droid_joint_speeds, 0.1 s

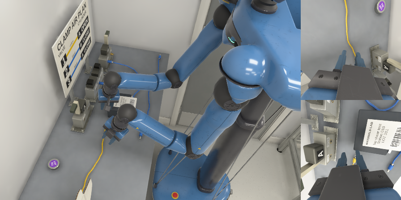R joints -31 27 86 -11 -105 98, 553 26 110, 19 -9 -98, -92 -36 -15, 30. L joints -2 1 121 -2 -101 67, 492 207 117, 36 2 -93, 85 -42 32, 30. Torso joints 736. Base. Camera 295 773 1109, 4 -64 -77, -98 -16 8

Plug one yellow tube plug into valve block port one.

[-0.42, 0.39, -0.75, -0.15, 0.07, 1.14, 0.68, 0.63, -0.10, 0.17, 0.10, -0.13, 0.03, 0.68, 0.000, 0.000, 0.000, 0.00]
